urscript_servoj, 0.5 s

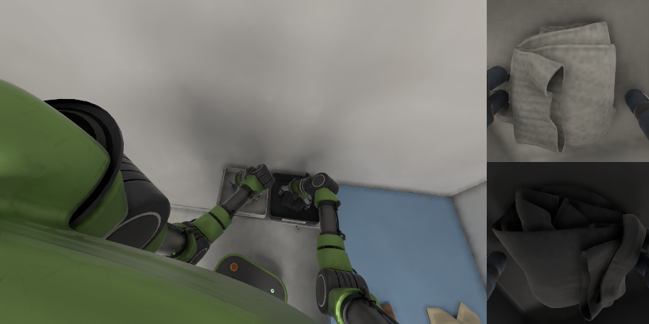R joints -19 12 69 40 -70 99, 503 -3 833, 0 0 -100, 0 -100 0, 112, tips 0 -65 146, 12 64 146, -12 64 146. L joints -13 -3 87 -39 -94 -75, 425 209 833, 0 0 -100, -1 100 0, 104, tips 0 61 146, 12 -60 146, -12 -61 146. Torso joints 767. Base. Head 29 60. Camera 93 33 1757, 44 24 -86, 48 -88 0
servoj([-0.3374, 0.2068, 1.2000, 0.6960, -1.2269, 1.7241]) # right
rq_move(29) # right
set_thumb([0.000, -0.065, 0.146]) # right
set_index([0.012, 0.064, 0.146]) # right
set_middle([-0.012, 0.064, 0.146]) # right
servoj([-0.2355, -0.0547, 1.5134, -0.6755, -1.6379, -1.3136]) # left
rq_move(44) # left
set_thumb([0.000, 0.061, 0.146]) # left
set_index([0.012, -0.060, 0.146]) # left
set_middle([-0.012, -0.061, 0.146]) # left
set_torso([0.767])
set_base([0.000, 0.000, 0.0000])
set_head([0.5010, 1.0426])

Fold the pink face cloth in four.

servoj([-0.3377, 0.1740, 1.4017, 0.6657, -1.3587, 1.8360]) # right
set_thumb([0.000, -0.065, 0.145]) # right
servoj([-0.2408, -0.0820, 1.6959, -0.6877, -1.7624, -1.4097]) # left
set_thumb([0.000, 0.060, 0.146]) # left
set_index([0.012, -0.061, 0.146]) # left
set_base([0.000, 0.000, -0.0002])
